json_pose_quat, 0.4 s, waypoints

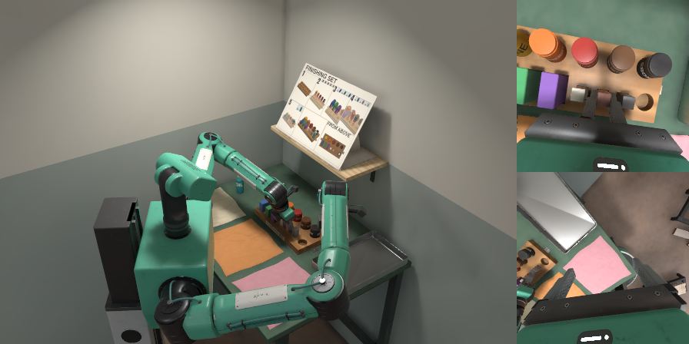R 534 68 267, 0 0 -100, 0 -100 0, 110. L 441 436 54, 30 17 -94, 49 -87 0, 22. Base. Camera 253 -1123 1321, 3 84 -54, 100 -5 -1
{"right": {"position": [0.534, 0.068, 0.267], "rotation": [0.001, 1.000, 0.000, -0.001], "gripper": 0.110}, "left": {"position": [0.441, 0.436, 0.054], "rotation": [0.047, -0.952, -0.250, -0.168], "gripper": 0.022}, "base": [0.000, 0.000, 0.000]}

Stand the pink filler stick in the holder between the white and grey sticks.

{"right": {"rotation": [0.000, 1.000, 0.000, 0.000]}, "left": {"position": [0.441, 0.436, 0.046], "gripper": 0.018}}
